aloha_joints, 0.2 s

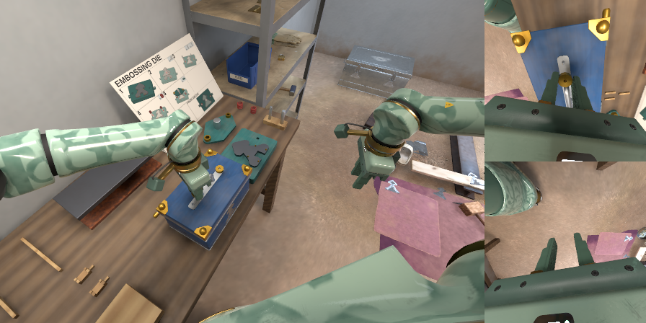R joints 87 87 -110 120 -127 81 -45, 310 -417 1017, 0 0 -100, 85 -53 0, 31. L joints 82 4 -106 77 -121 86 159, 437 -17 981, -1 1 -100, 95 32 -1, 24. Torso joints 470. Base. Camera 101 -26 1501, 58 -21 -78, -34 -94 0
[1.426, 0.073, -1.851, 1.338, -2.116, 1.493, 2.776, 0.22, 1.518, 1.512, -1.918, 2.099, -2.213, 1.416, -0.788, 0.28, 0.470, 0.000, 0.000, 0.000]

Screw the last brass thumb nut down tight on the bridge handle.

[1.419, 0.103, -1.856, 1.388, -2.134, 1.485, 2.813, 0.00, 1.519, 1.512, -1.918, 2.100, -2.213, 1.417, -0.788, 0.28, 0.470, 0.000, 0.000, 0.000]
